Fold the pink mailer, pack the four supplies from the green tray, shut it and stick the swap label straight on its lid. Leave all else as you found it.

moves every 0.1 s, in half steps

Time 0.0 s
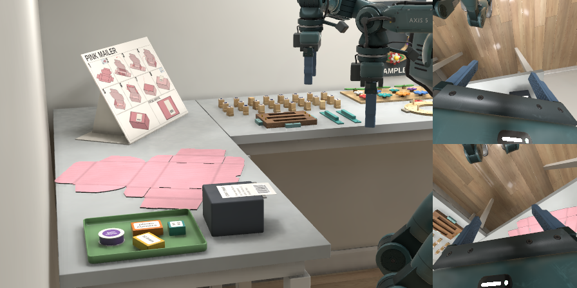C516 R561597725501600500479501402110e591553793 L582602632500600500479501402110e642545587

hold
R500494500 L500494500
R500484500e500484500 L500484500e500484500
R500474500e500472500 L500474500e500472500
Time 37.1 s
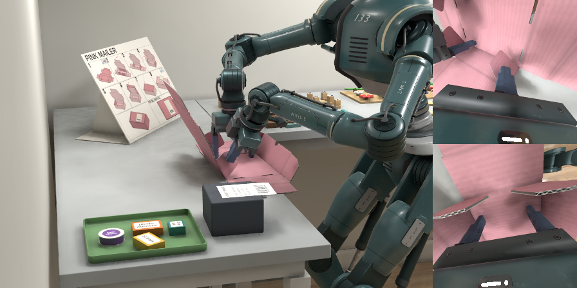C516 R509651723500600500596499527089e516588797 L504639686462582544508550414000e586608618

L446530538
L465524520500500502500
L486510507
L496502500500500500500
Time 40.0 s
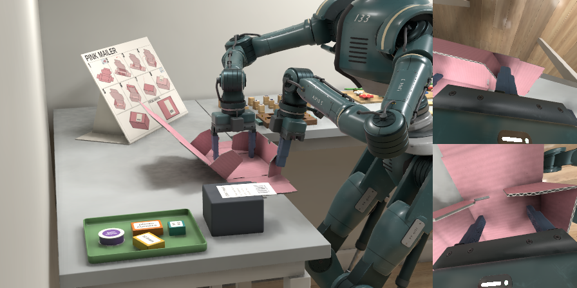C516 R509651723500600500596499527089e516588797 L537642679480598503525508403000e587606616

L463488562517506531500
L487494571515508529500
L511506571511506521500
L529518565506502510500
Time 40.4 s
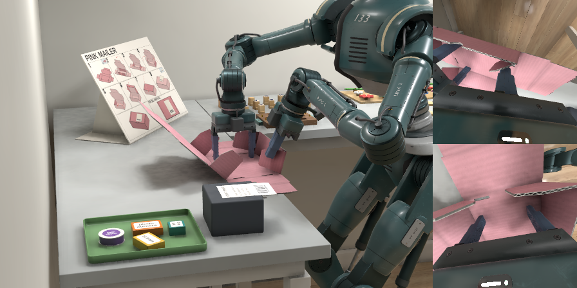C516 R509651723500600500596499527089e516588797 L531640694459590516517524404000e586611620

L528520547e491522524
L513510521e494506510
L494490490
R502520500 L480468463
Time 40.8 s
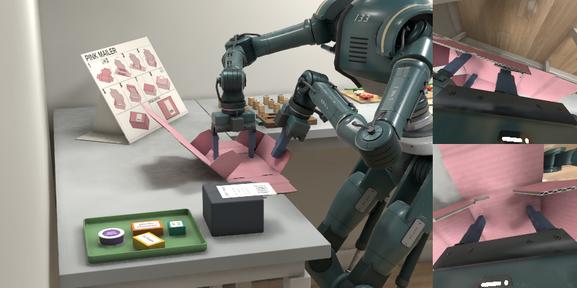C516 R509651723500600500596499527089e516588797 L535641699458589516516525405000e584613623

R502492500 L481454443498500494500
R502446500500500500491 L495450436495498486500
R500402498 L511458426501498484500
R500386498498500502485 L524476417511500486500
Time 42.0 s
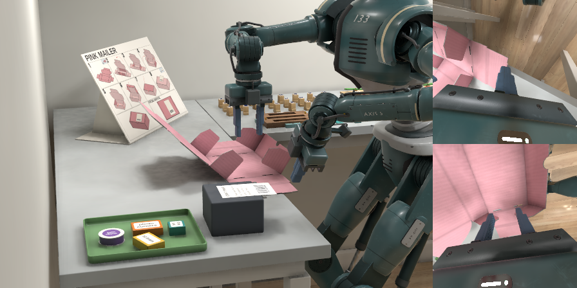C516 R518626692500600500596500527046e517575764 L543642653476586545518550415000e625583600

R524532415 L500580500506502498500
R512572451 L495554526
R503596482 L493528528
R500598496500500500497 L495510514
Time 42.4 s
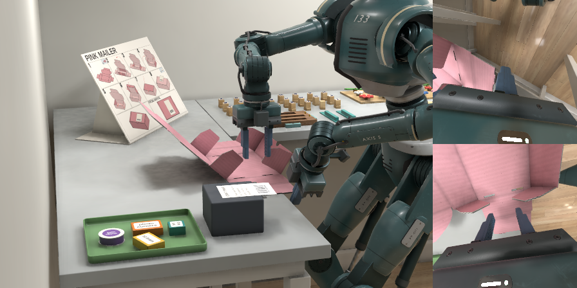C516 R523636677500600500596500527046e523581752 L543656654478584549518553417000e623591602

R502584500500500500497
R500566500e508524498
R498542500e506514500 L498486508506500502500
R498518500 L495464518518502505500
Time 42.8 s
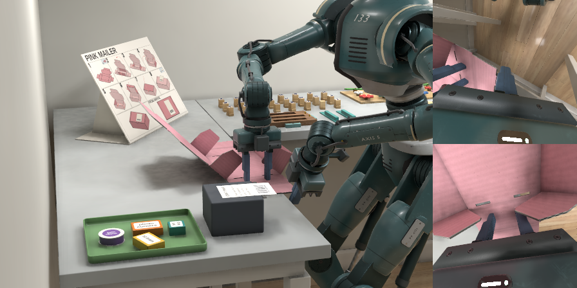C516 R523651677500600500596500527043e525587751 L543656655477584549517553417000e623590602

L493450524522502505500
L490444534522504505500
L486448547516504505500
L484458553508502502500
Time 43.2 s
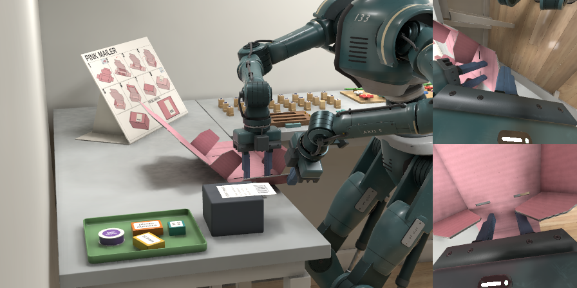C516 R523651677500600500596500527043e525587751 L541645661475575561514565426000e623589601

L481472559
L481488565502500500500e464530508
L491500532
L505508474
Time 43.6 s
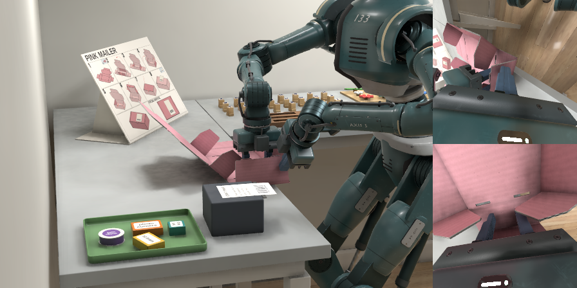C516 R523651677500600500596500527043e525587751 L538641672475574562513566426000e618593602

L499520442502492498500
L477538443502484500500
L472536463500484500500
L483520483
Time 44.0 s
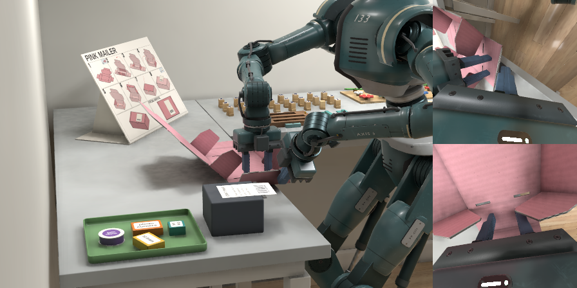C516 R523651677500600500596500527043e525587751 L535646661470574561519567428000e621592602

hold
hold
R500510500500500500503
R500472500
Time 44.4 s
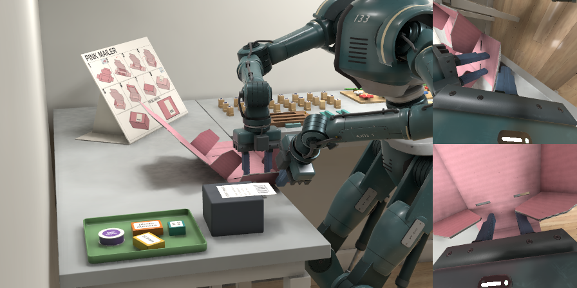C516 R523651677500600501596499527046e524587751 L535647661469574560520567428000e621592602

R500424500500500500512
R498388502
R497390512498500500512e481440515
R486422543
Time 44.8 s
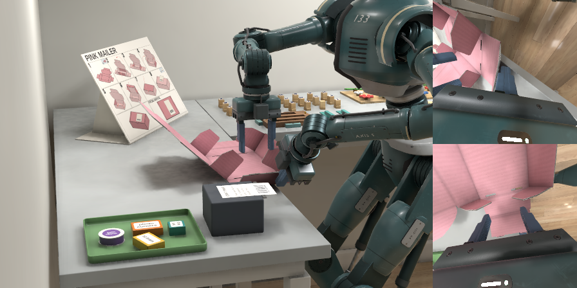C516 R522632677500600500596500527064e521578753 L535647661469574560520567428000e621592602

R474458579500500500513
R467484601
R465496609502500500512
R465502609
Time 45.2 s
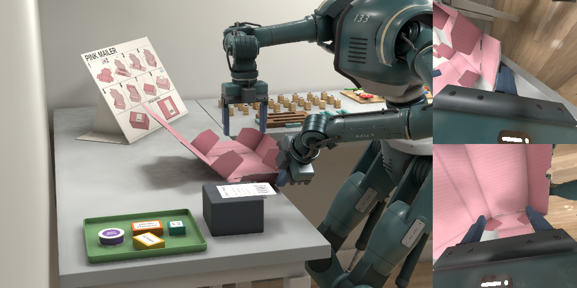C516 R515626700500600500596500527087e515576772 L535647661469574560520567428000e621592602

R465502607500500500511
R465502609e497494604
R467504607502498498510
R467510605
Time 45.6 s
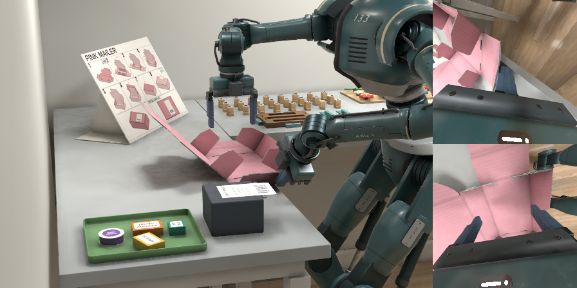C516 R508627723500600500596500528106e514575795 L535647661469574560520567428000e621592602

R472518597500500500503
R481530569
R490536538502500500500
R495526514
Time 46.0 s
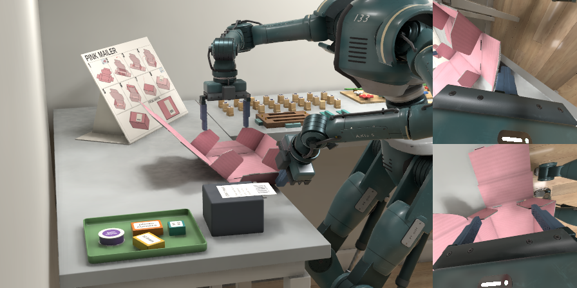C516 R504632735500600500596500528108e517578809 L535647661469574560520567428000e621592602

R498510504500500500492
R508510502
R514512503502500498468
R514514499
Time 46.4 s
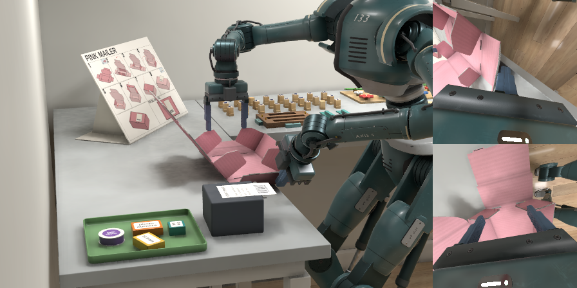C516 R505633736499600500596501528086e517579810 L535647661469574560520567428000e621592602

R512516493502500498465
R511516488
R509516486500500500470 L496500498500498502500
R507518484 L476500493500494506500
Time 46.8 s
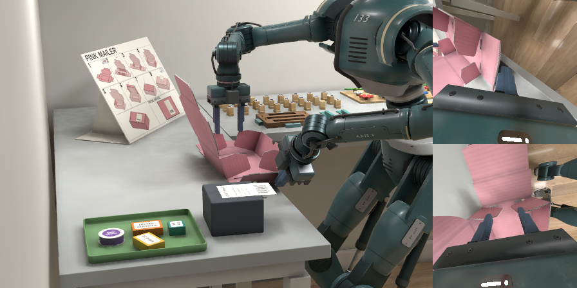C516 R507635733500600500596500528050e517580808 L534647660468573560520567428000e621592602

R507518484500500500478 L457498488497488512500
R505518484 L445498485495486516500
R505518486500502498488 L445498483495484516500
R505518486 L445498483495484516500
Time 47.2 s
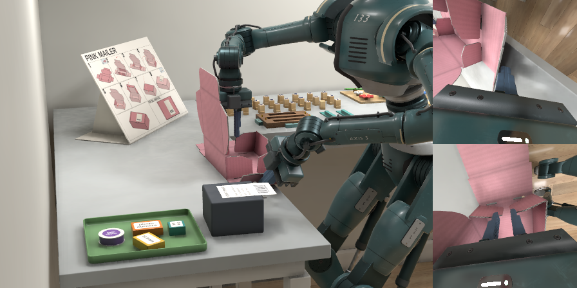C516 R508637731500600500596500527025e517581805 L523647657454571553520567429000e618595603

R503516486500500500500 L449498484495486516500
R502514492 L466500490498490510500
hold
hold
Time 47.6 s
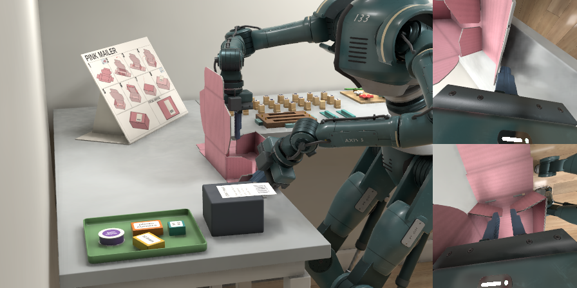C516 R508638729500600500596500528024e516582804 L517647656447569549521567429000e616597604

hold
hold
L491490520500502500500
L482478539500504500510
L482470547500502500506
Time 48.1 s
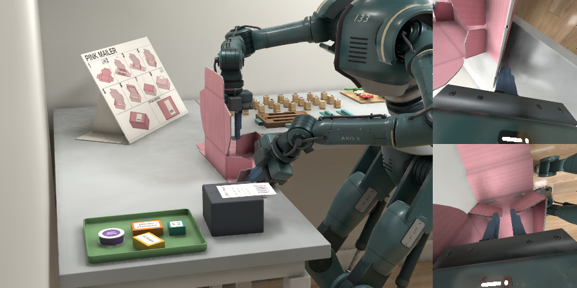C516 R508638729500600500596501528024e516582804 L516645658447569550520567429000e614599605

L486466547498500500530
L486470549
L486474551498500500532
L486480553
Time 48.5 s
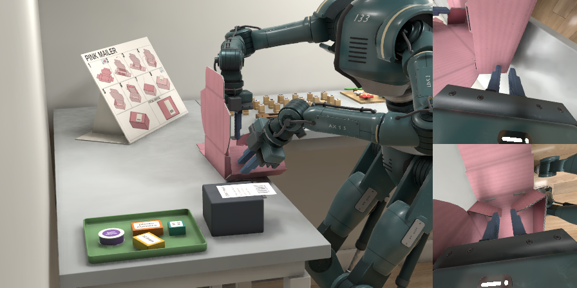C516 R508638729499600500596501528025e516582804 L512638669448570549520566428022e607601607

L485484555496502498518
L486488553490502496500
L486492547480500495500
L490500538470498495500
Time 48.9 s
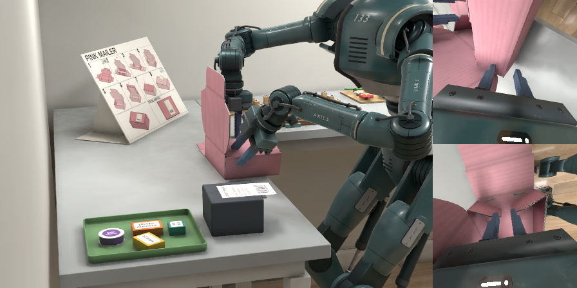C516 R508639729499600500596501528025e516582804 L510635679449573546520562424040e596605612

L493506528464498494500
L495510516462498494500
L498512508460496496500
L498514502460498496500
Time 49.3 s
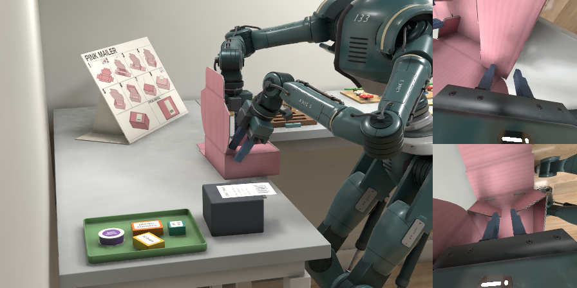C516 R508638729499600500596501528025e516582804 L508635684451585521524536410040e584606618

L500518500460498494497
L500520500460498494500e450492532
L500520498462498496496
L500526496474500503500
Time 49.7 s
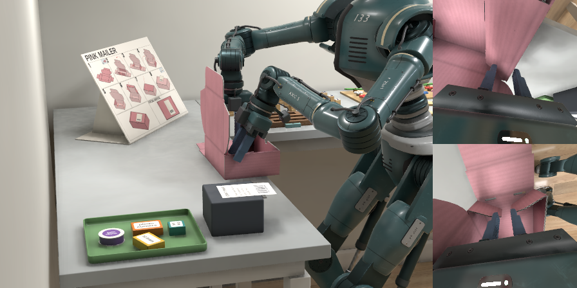C516 R508638729499600500596501528025e516582804 L508638685453588496526509404035e573605625

L500534494486500507496
L502540490487500511500
L502538490485500513500
L502526492487498513500
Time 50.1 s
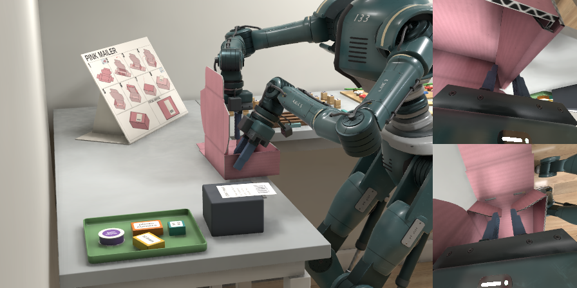C516 R508638729499600500596501528025e516582804 L508643684446584488525503403032e574608626

L502512494493498512488
L502506490496500508500
L503504482496500506483
L503504480496498504500
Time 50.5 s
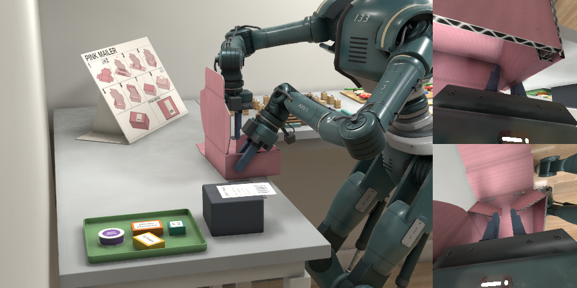C516 R508638729499600499596501528025e516582804 L509645684439578486525502403019e577609625

L503506480494498502500
L501506486
L501506486496498500495
L501506488498498498495
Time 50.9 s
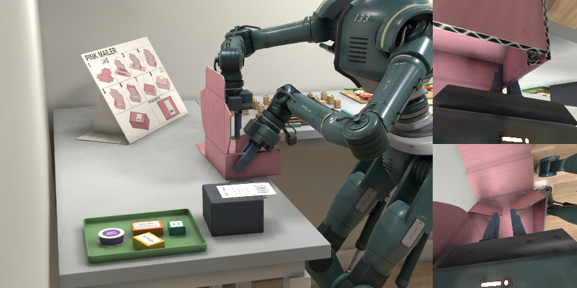C516 R508638729499600499596501528024e516582804 L509644682438577485525501403009e578609624

hold
hold
L498518492498500498508
L498530494
L498542496
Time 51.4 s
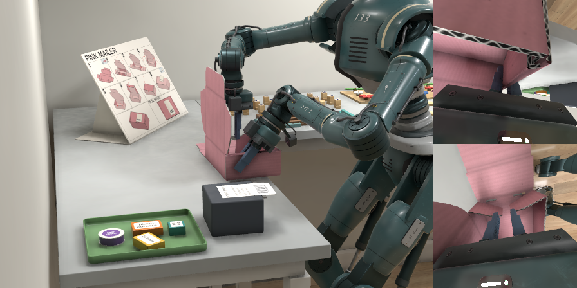C516 R508638729499600499596501528024e516582804 L509645682437576484525501403010e578609624

L500542496
L500534498
L500532498498500498517
hold
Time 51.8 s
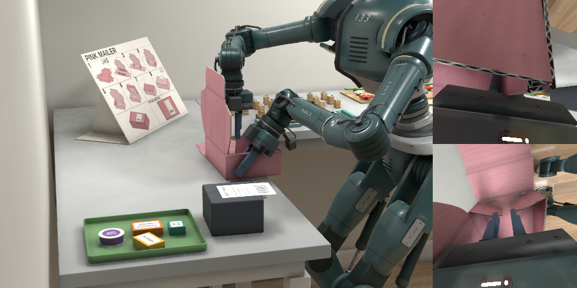C516 R508638729499600500596501528025e516582804 L509648682438577484525501403018e578610625

hold
hold
L498524496494498504500
L498528490484498501500e492504510
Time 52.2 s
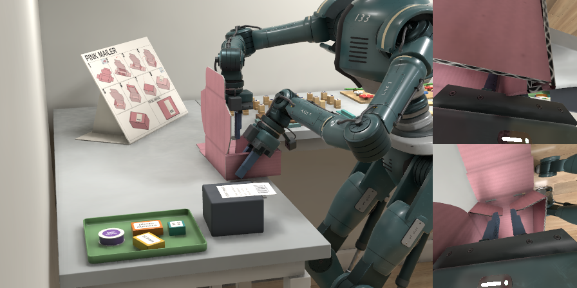C516 R508638729499600500596501528025e516582804 L509648682439578484525500403027e578610625

L501532488474498497500
L500532490478498499500
L498532494
hold
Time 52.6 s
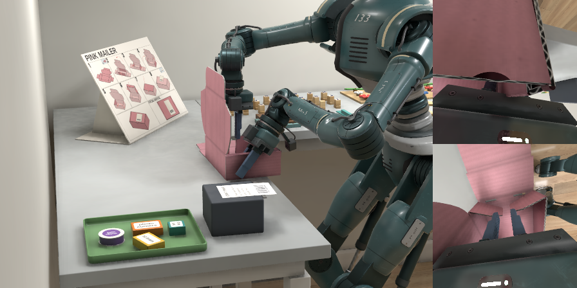C516 R508638729499600500596501528025e516582804 L510648681441578477525490404027e575609627

L498532496494498504500
hold
L500510498500498504507
L504468502512498503500
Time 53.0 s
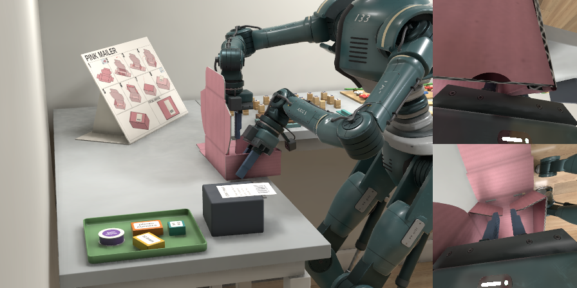C516 R508638729499600499596501528025e516582804 L510648681442578477525490404027e575609627

L511424513516502501505
L519402525510512494500e480464489
R502496508500506496497 L524414537501526486500e466458500
R503472526496520492500 L526440549493540482500e461464512
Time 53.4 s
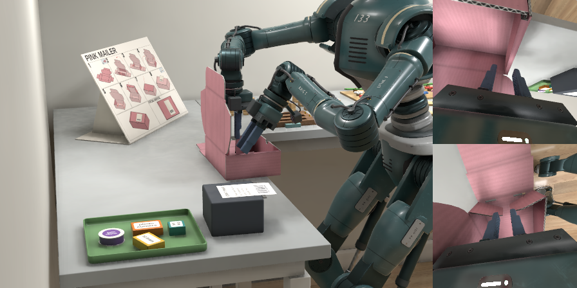C516 R508638730500600500597500526021e516582805 L514631686445583488516497401035e572603625

R504456540490532490500 L523462561489548479500e459472522
R506464552489542485500 L515476567489550479500e454472532
R505480560487548483495 L505486568489550479504
R505486562487550483500 L495496570489550479500
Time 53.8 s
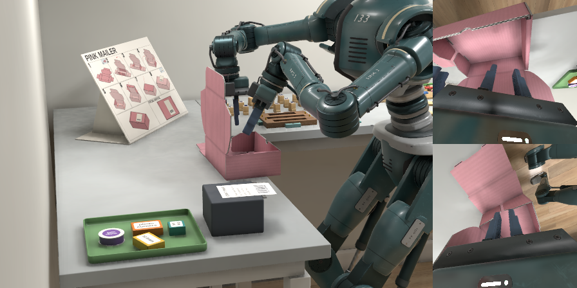C516 R509631739507599492600493502017e521580819 L517625698454589499483490402035e562597631

R505486562487550485497e544492580 L491502576489550479500
R505490560487548485500e549490576 L487504575489550479500
R505500560487548483497 L487504575489550479500
R503514556487548483500 L487504573489550481500
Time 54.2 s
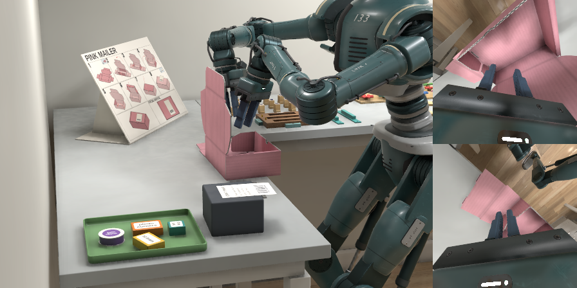C516 R510629753514596477590478463010e531579835 L514625716472596505442487419039e552593644

R504526552487550483500 L485504573489550481503
R506536552487550485500 L483506573489550479500
R506540552487548485497 L483510573489550479500
R506540550487548485500 L481510571489552481500
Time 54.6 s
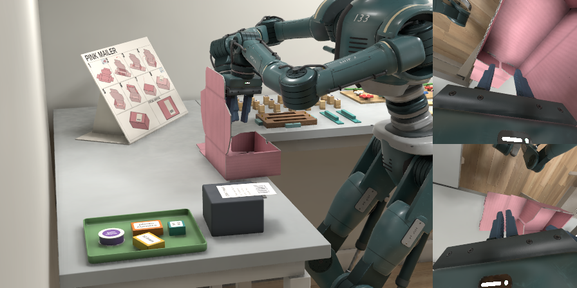C516 R511635765513592462568464436005e545579848 L511627732488599505416493447042e545588661

R504540550487548485495 L477524563491546484500
R506542552487550483500 L476554551493538486500
R506552544487544485500 L478578533494526490503
R505572530490534490500 L483590511
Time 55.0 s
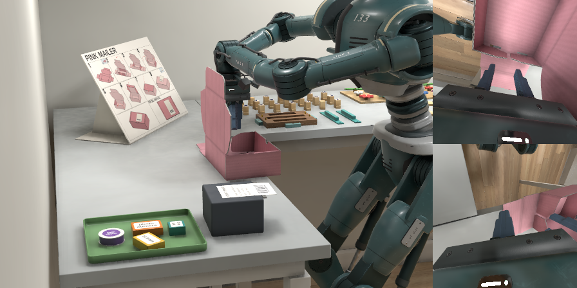C516 R512643774509587451541452422000e556576856 L506634742500600501404500472042e543588678

R506578508494524494500 L488588499
R507560482 L494572496
R509526468494502498500 L498548498
R507482468484498495500 L500522498
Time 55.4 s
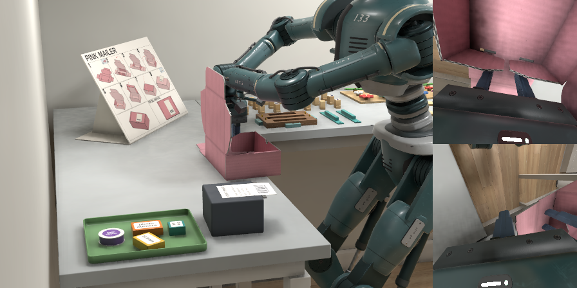C516 R513657773505584445527446420000e556580855 L504651743500600500403501474045e546594680

R507454472478496495500
R505444470478496495500
R510446454482498495500
R513454445 L500514500500500500500
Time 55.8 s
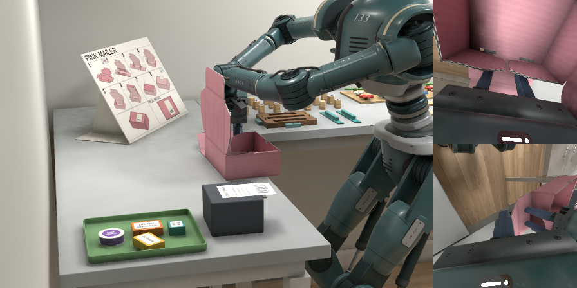C516 R515646767509575434525434429000e557579855 L504651743500600500403500474045e546594680

R515468439e478504489
R515484435e469510483
R512496455
R500502504
